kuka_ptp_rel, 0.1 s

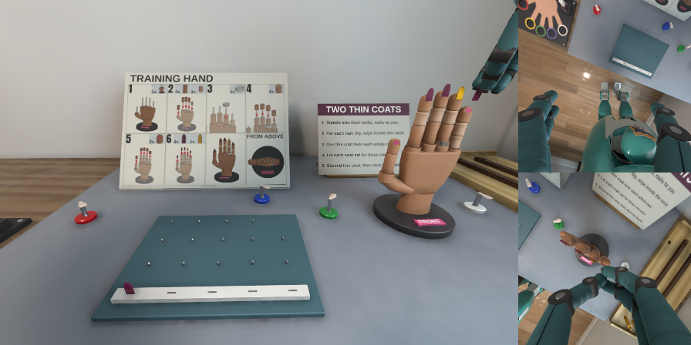R joints 107 112 -90 113 -81 78 -86, 408 -472 253, 20 -6 -98, 32 -94 12, 0, tips 0 -5 144, 12 4 146, -12 2 146. L joints 125 63 -67 110 -56 103 -9, 354 113 405, 0 0 -100, 0 -100 0, 126, tips 0 75 145, 12 -74 147, -12 -74 147. Torso joints 460. Base. Head -20 24. Camera 194 -32 261, 86 -31 -41, -34 -94 0

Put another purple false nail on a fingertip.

R: PTP_REL {A1 -0.01, A2 -0.05, A3 -0.01, A4 -0.05, A5 0.00, A6 -0.01, A7 0.00}
